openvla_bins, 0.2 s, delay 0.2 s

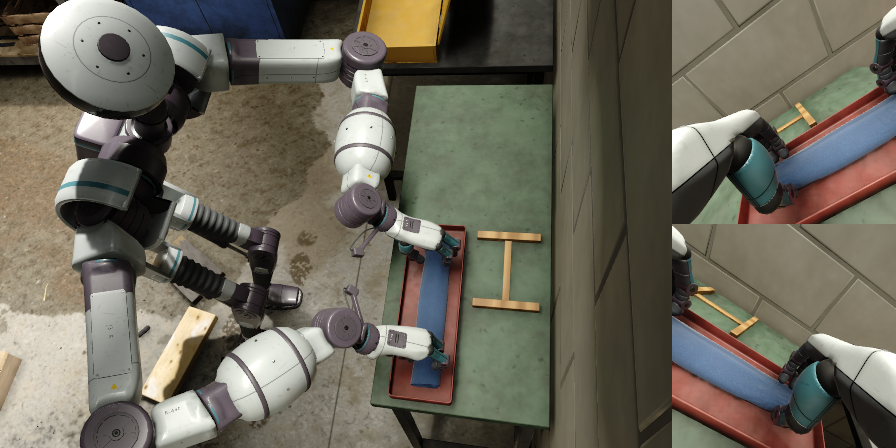R 194 296 1348, 38 50 78, 91 -4 -42, 38, tips 21 28 153, 30 86 155, 6 86 154. L 235 83 1460, 38 49 78, -91 5 41, 44, tips 21 -25 152, 30 -88 154, 6 -91 154. Base. Camera 2190, -21 -49 -85

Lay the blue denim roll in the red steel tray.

115 121 104 129 123 131 97 127 126 128 128 130 128 128 130 128 117 107 110 128 123 131 114 128 128 128 128 126 128 127 126 128 128 128 128
